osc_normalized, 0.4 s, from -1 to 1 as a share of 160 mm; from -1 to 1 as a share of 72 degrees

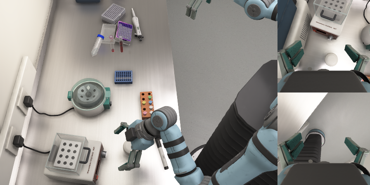R 552 -212 226, 0 0 -100, 0 -100 0, 120. L 370 459 139, 33 52 -79, 84 -54 0, 120. Camera 126 618 975, 36 -38 -85, -72 -69 0

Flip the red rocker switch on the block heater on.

[0.000, 0.000, 0.000, 0.000, 0.000, 0.000, -1.00, -0.019, 0.106, -0.149, 0.000, -0.003, 0.004, -0.11]
